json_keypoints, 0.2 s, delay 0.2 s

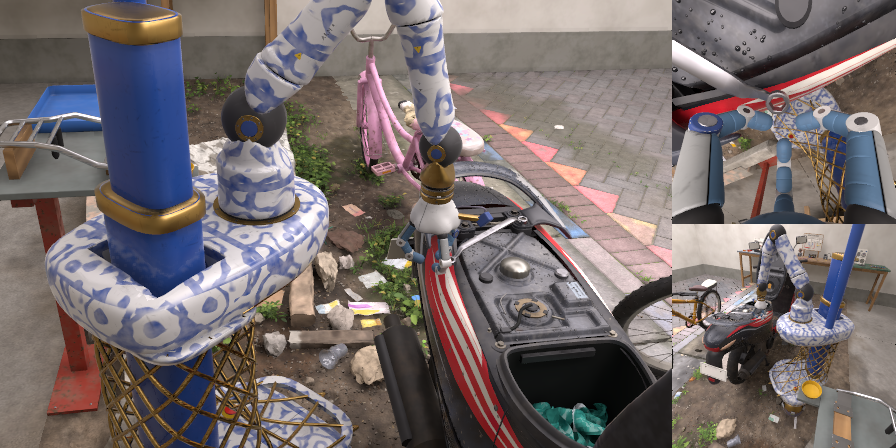R 268 -262 17, 7 0 -100, -99 10 -7, 29, tips 0 -22 132, 19 11 132, -19 11 133. Base. Camera -696 -799 705, 68 55 -49, 64 -77 3
{"arm": {"points": [259.6, -262.0, 136.7, 291.8, -264.5, 18.6, 243.5, -259.6, 15.3], "thumb": [0.0, -22.4, 132.4], "index": [19.3, 11.3, 132.4], "middle": [-19.2, 11.3, 132.5]}, "base": [0.0, 0.0, 0.000]}

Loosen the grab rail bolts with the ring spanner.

{"arm": {"points": [257.8, -267.8, 136.7, 290.6, -270.4, 18.7, 241.7, -265.4, 15.3], "thumb": [0.0, -22.5, 132.6], "index": [19.4, 11.4, 132.4], "middle": [-19.2, 11.4, 132.5]}}
